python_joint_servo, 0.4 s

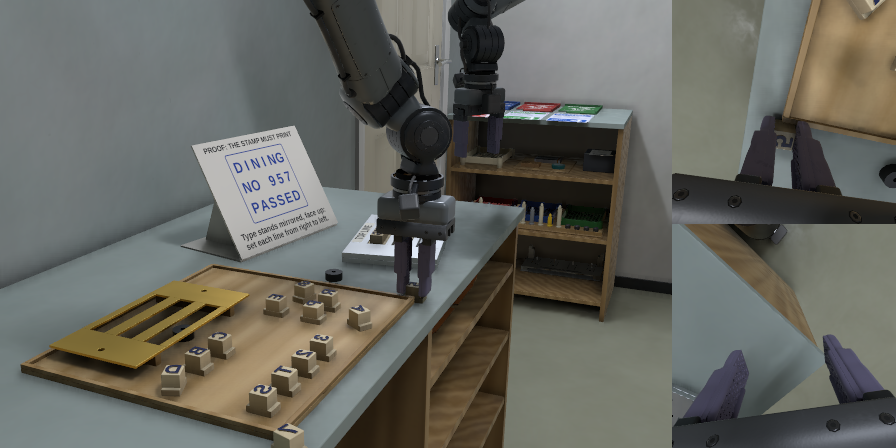R joints 33 70 -72 127 -69 -35 -7, 249 -309 113, 0 0 -100, -59 -81 0, 74. L joints 58 55 -124 121 -39 -44 53, 185 255 26, 0 0 -100, 100 4 0, 20. Torso joints 578. Base. Camera -116 1145 382, 41 -87 -28, -91 -42 -1
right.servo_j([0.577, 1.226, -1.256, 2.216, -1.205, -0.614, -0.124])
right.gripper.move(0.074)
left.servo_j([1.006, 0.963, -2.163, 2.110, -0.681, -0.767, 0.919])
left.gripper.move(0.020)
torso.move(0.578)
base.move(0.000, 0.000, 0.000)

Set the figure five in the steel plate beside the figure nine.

left.servo_j([1.046, 0.996, -2.140, 2.191, -0.777, -0.777, 0.990])
left.gripper.move(0.010)
